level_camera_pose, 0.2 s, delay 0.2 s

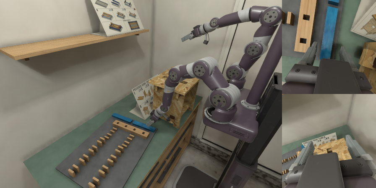R 349 212 1154, -58 53 62, 73 0 68, 94. L 72 789 867, -43 87 24, 47 -1 88, 66. Base. Camera 1678, 0 52 85, 100 0 0
R587553539442553562573500568094 L518697467457587524547499588066 B500500500

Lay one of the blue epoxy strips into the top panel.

L506706472457587524547499588066
